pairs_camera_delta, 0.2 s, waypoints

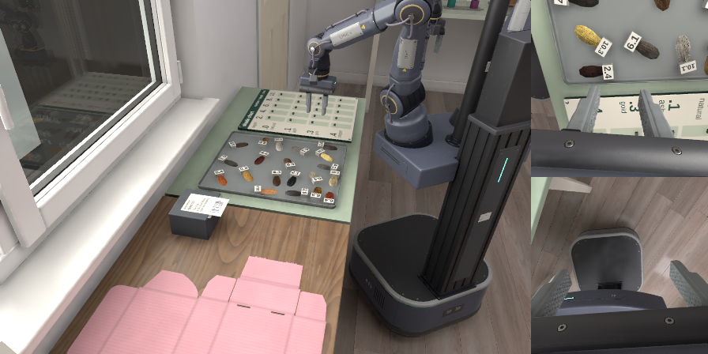R 629 -498 1702, 0 82 57, 94 -20 29, 110. L 173 -228 1463, 1 81 58, -93 -21 31, 42. Base. Camera 815, 0 -82 -58

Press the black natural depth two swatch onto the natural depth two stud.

R: position x=+0 y=+0 z=+0 rotation rx=-0.1 ry=+0.0 rz=+0.0 | L: position x=-18 y=+46 z=-33 rotation rx=-0.8 ry=-17.8 rz=-12.2 | base forward=+0 left=+0 turn_left=+0.0
